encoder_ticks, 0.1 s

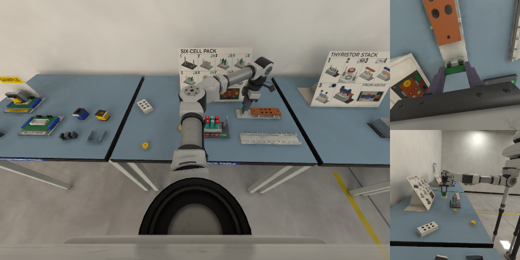R joints -7 88 87 68 94 94 31, 808 -284 887, 0 3 -100, -100 3 0, 43. Torso joints 625. Base. Head 0 53. Camera 244 0 1408, 60 0 -80, 0 -100 0
1972,3053,3034,2817,3115,3115,2397,43,625,0,0,2048,2048,2652

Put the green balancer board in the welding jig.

1965,3067,3021,2826,3106,3133,2396,33,625,0,0,2048,2048,2650
